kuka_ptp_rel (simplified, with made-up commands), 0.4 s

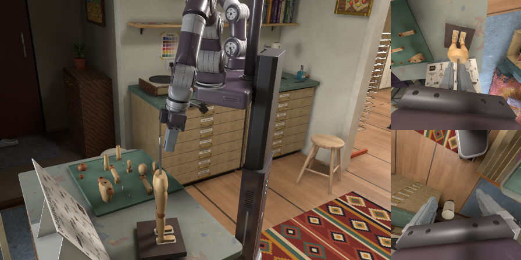R joints 20 6 31 124 0 19 -20, 305 -276 359, 0 0 -100, 0 100 0, 94. L joints 99 31 15 99 18 31 -78, 32 612 361, 14 10 -98, -58 82 0, 15. Torso joints 977. Base. Camera -376 1427 799, 34 -86 -39, -92 -38 4

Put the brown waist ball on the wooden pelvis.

R: PTP_REL {A1 -0.18, A2 -0.12, A3 0.00, A4 0.12, A5 -0.10, A6 -0.03, A7 0.27}
L: PTP_REL {A1 -3.59, A2 -13.22, A3 4.72, A4 15.59, A5 3.24, A6 -7.21, A7 -0.03}
L: GRIP(50.4)
